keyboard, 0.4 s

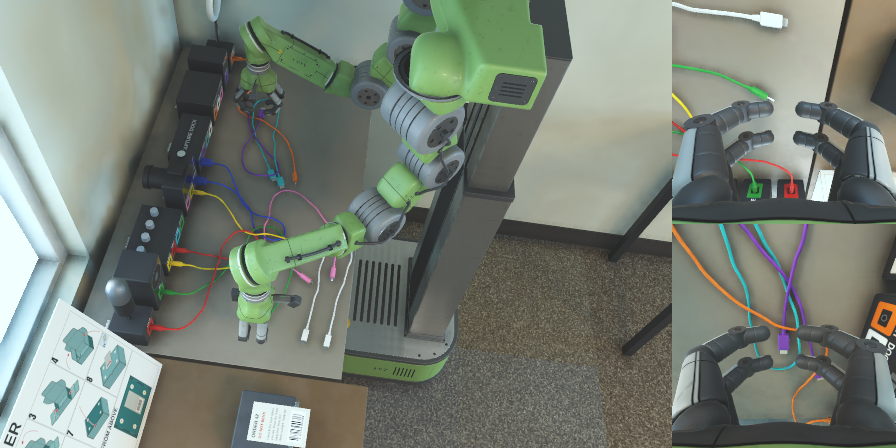R -112 1290 1251, 0 100 0, -99 0 10, 25, tips 19 -21 131, 18 20 131, -18 20 131, -18 -20 131. L -71 1264 593, 0 100 0, -11 0 -99, 21, tips 19 18 131, 18 -19 131, -18 -19 131, -18 19 131. Base. Camera 1337, 6 82 56, 100 -8 0

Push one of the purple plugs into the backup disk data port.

R> f28 w1 e2
